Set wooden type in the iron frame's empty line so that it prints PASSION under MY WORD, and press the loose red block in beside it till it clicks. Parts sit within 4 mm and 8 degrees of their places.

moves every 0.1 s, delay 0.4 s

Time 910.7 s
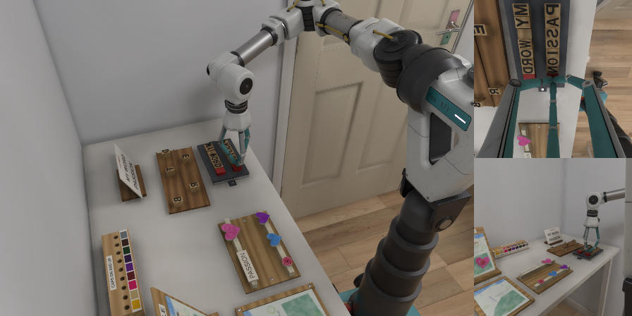C540 R504704488500600500598500482001t500493700i507504700m494504700e561608552

R501514499t500501500i498499500
R502517499i497499501m500498501
R502517499t500501501i496498501m499497501
R502516499i495497501
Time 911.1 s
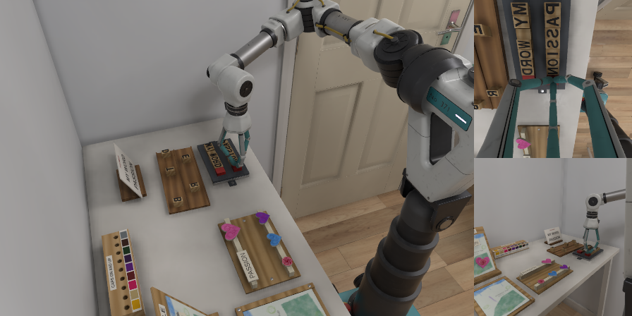C540 R503706488500600500598500482001t500493699i506504699m495504699e560609551

R501511499500500499500m499496502
R501506499
R501501499
R501496499t500501499i499500499m500500499
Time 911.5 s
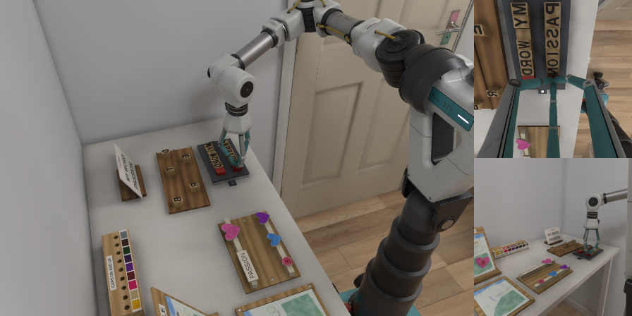C540 R503706488499600500598501482001t500493699i507504699m495504699e560609551

R501494499t500502498i499501498
R501492499i499501498m500501498
Rt500501500m500500499
R502494499i499499500m500499500
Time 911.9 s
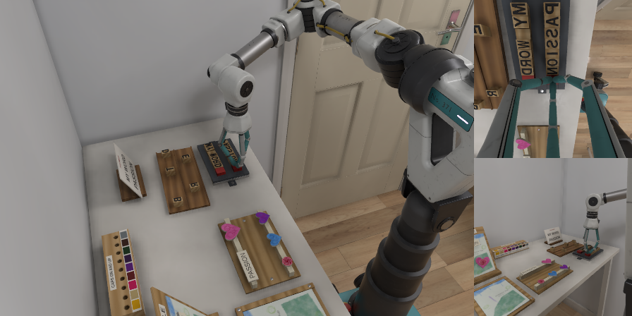C540 R504706488500600501598500482000t500493700i506503700m494503700e560609551

Rt500500501i500499501
Rm501499501
hold
hold
